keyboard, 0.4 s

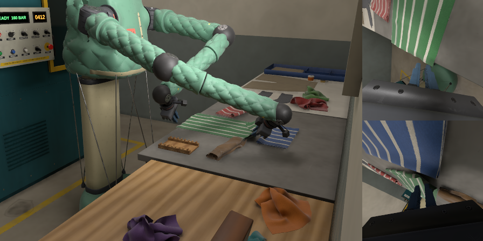R 348 549 1473, -30 64 71, -36 61 -71, 12. L -16 546 1642, 30 74 60, -34 67 -66, 13. Base. Camera 1393, 1 32 95, 100 -2 0

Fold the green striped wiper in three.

R> d2 r4 s4 L> a1 r4 s3
